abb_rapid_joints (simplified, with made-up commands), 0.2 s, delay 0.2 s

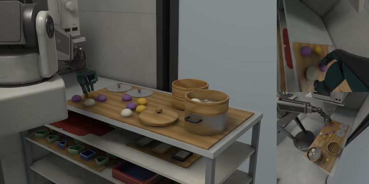R joints -49 72 42 -21 -36 12, 470 439 76, 16 -15 -98, 69 72 0, 57, tips 15 12 122, 24 84 123, 6 84 122, -8 31 78, -18 32 70. Torso joints 697. Base. Camera -195 -826 523, 57 76 -31, 79 -61 -2
MoveAbsJ [-49.4,71.9,42.3,-20.6,-36.3,11.9], v10, fine, tool0;
g_MoveTo 57.4;
Set_thumb [14.8,11.6,122.0];
Set_index [23.8,83.9,122.9];
Set_middle [6.4,84.0,122.4];
Set_ring [-8.3,31.3,78.1];
Set_little [-18.4,31.7,70.4];
Set_torso [696.5];
Set_base [0.0,0.0,0.0];

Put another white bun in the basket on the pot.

MoveAbsJ [-49.2,68.6,53.7,-22.1,-33.2,13.7], v300, fine, tool0;
g_MoveTo 57.7;
Set_thumb [14.8,12.4,122.0];
Set_index [23.8,83.0,122.9];
Set_middle [6.4,84.2,122.5];
Set_ring [-8.3,31.4,77.2];
Set_little [-18.1,31.9,70.7];
Set_base [0.0,0.1,0.0];
